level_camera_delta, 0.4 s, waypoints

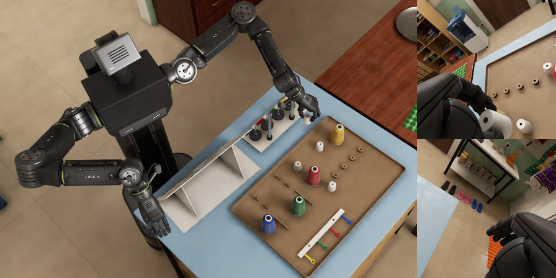R -298 1368 573, 0 100 0, 49 0 -87, 81, tips 13 -10 103, 18 89 104, 3 90 105, -11 90 102, -24 88 86. L 223 1530 1037, 1 100 0, -94 1 33, 22, tips 13 -21 104, 21 -55 106, 6 -56 105, -9 -35 47, -18 -35 43. Base. Camera 1763, -9 84 53, 99 11 0

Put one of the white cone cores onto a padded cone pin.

R500500500 L467449649500484501486t501489497i499506499m500506498r500500500l500500500 B500500500
